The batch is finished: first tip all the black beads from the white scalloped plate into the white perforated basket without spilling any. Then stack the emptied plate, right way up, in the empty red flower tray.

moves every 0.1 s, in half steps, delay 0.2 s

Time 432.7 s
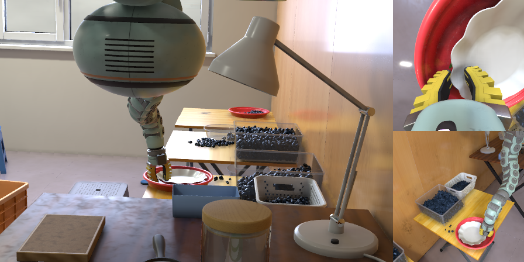C512 R467650762515599506591484539023e453579724

R486452495506500483540
R481450492508502477540
R481450490511502471540
R481450490512500467540
R481448492514500465540
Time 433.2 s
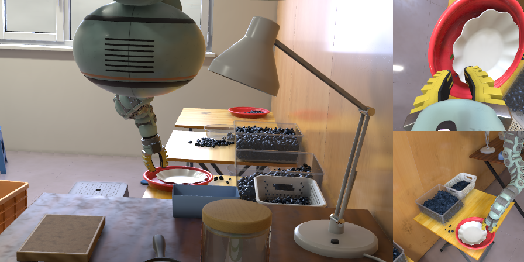C512 R464637761527595512588470537024e442574719

R479450492514500467540
R481452492513502469540
R484458496511502473532
R488466499508500479500
R492482499505500488500
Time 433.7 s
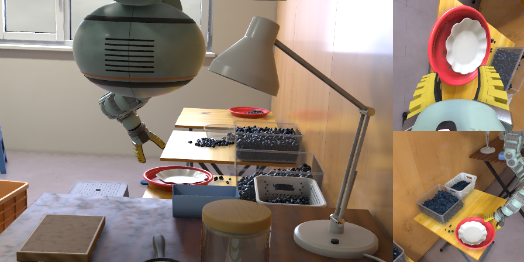C512 R459623758555580523574440531071e429572707

hold
R500500500500500498500
hold
hold
hold
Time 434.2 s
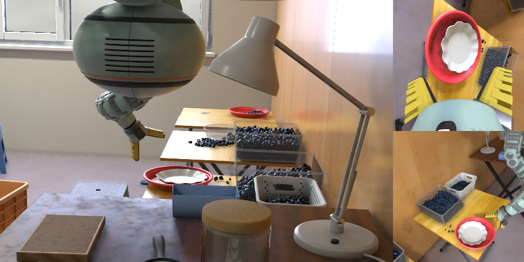C512 R458621758559577525571436530087e428572706

hold
hold
hold
hold
hold
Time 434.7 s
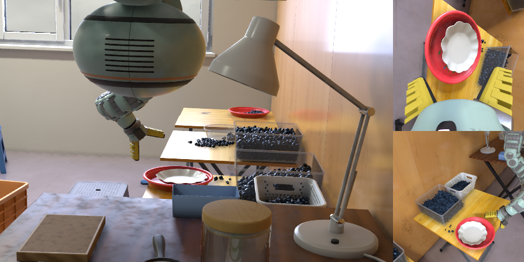C512 R458621758559576525571436530087e428572706

hold
hold
hold
hold
hold
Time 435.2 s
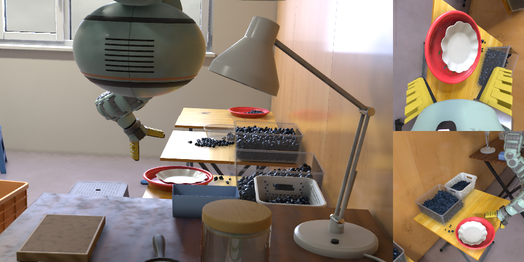C512 R458621758559577525571436530087e428572706

hold
hold
hold
hold
hold
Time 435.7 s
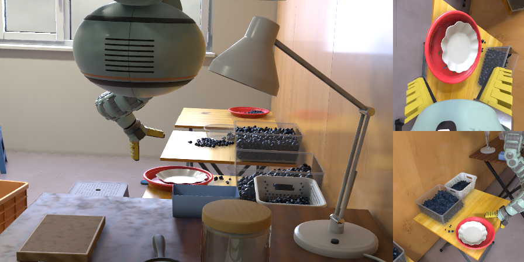C512 R458621758559577525571436530087e428572706

hold
hold
hold
hold
hold
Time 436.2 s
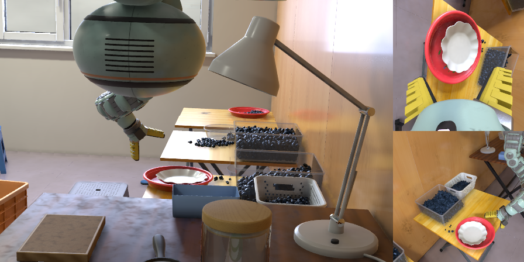C512 R458621758559577525571436530087e428572706

hold
hold
hold
hold
hold
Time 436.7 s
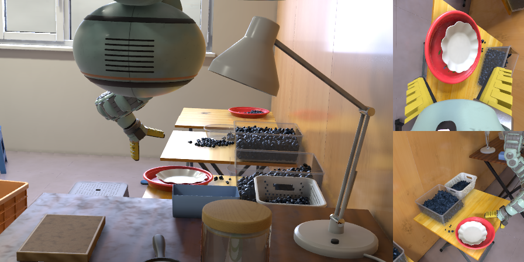C512 R458621758559577525571436530087e428572706

hold
hold
hold
hold
hold
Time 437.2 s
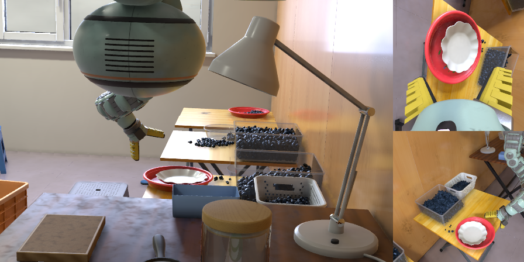C512 R458621758559577525571436530087e428572706

done
